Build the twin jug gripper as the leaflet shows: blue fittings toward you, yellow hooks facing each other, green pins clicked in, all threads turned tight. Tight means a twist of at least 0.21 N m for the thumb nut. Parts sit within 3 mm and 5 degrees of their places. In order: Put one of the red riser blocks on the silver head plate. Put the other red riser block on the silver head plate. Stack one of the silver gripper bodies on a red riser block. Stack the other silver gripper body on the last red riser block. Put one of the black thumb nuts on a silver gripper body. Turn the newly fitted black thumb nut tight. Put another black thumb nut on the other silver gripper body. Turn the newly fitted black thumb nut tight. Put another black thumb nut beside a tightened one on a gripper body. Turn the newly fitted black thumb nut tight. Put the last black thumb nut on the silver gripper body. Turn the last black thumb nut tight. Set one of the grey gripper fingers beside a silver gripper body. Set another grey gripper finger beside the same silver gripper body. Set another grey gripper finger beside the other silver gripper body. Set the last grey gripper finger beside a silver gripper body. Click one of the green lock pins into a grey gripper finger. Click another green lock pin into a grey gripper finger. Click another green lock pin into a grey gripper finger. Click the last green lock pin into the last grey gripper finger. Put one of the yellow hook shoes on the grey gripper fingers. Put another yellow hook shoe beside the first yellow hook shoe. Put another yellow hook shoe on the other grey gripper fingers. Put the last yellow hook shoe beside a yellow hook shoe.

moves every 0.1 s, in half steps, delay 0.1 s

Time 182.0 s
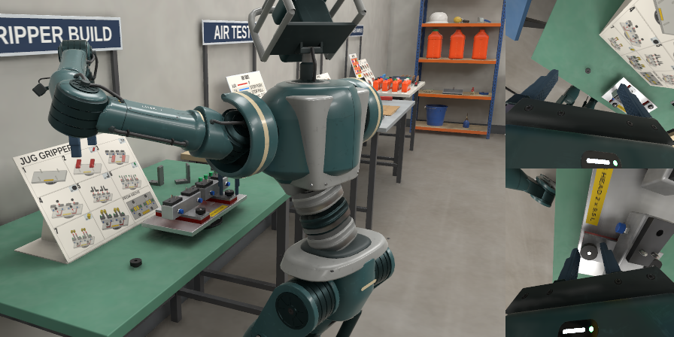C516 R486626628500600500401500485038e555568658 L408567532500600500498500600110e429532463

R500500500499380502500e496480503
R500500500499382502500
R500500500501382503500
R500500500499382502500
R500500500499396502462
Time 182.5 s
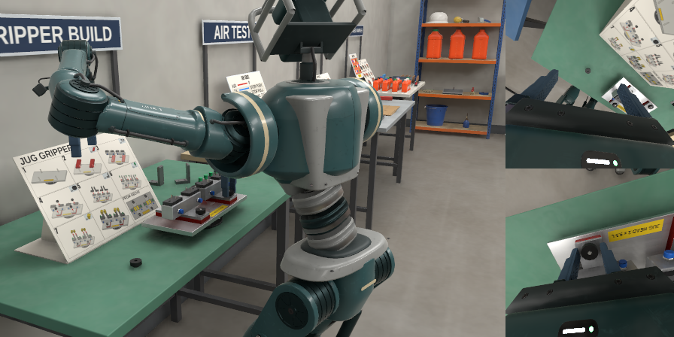C516 R486626628500600500468500405038e554564659 L408567532500600500498500600110e429532463

R500500500500474500500
R500500500501560498500
R500500500501604498500
R500500500501612498500
R500500500501610498500
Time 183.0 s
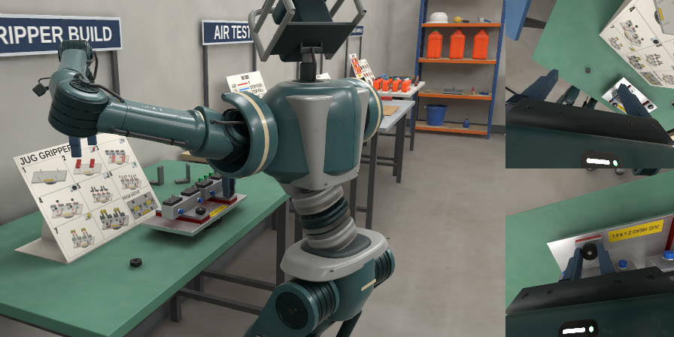C516 R486626628499600500450500413027e554564659 L408567532500600500498500600110e429532463

R500500500501610498500
R500500500500612496500
R500500500500612496500
R500500500500612496500
R500500500501612498500
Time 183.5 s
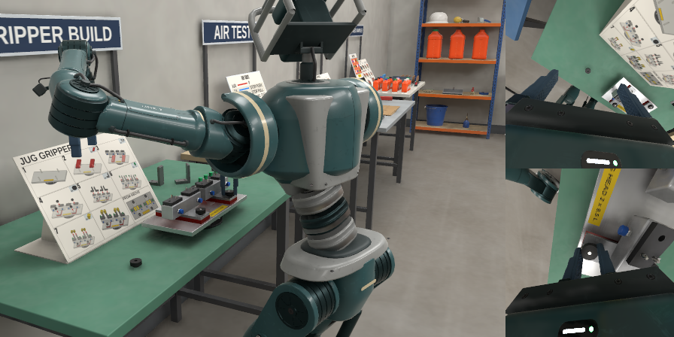C516 R486626628499600500400499497027e555568659 L408567532500600500498500600110e429532463

R500500500502612496500
R500500500500610496500
R498500499499610497500
R498500499499612497500
R497500501499612497500
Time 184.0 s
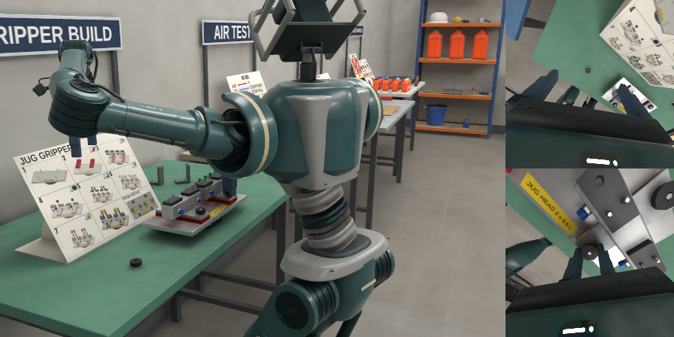C516 R486626628499600500437499578027e556571658 L408567532500600500498500600110e429532463

R497500501499612497500
R497500501499612497500
R497500501499612497500
R499500502499610497500
R499500502501610498500
